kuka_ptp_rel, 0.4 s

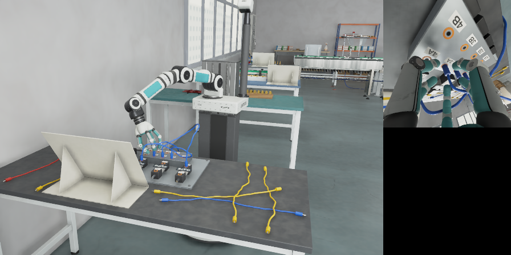R joints 14 70 43 30 73 -108, 786 -51 905, 5 48 -87, 9 87 49, 54, tips 0 -37 148, 29 -10 147, 21 29 147, -19 26 147, -29 -10 146. Torso joints 698. Base. Camera 2144 796 1499, -87 -40 -29, -42 91 1

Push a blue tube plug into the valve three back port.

PTP_REL {A1 2.75, A2 1.07, A3 -3.18, A4 -0.73, A5 3.10, A6 -1.21}
GRIP(45.9)
SET_thumb({thumb_x 0.0, thumb_y 6.0, thumb_z -1.1})
SET_middle({middle_x -1.9, middle_y -4.1, middle_z -1.2})
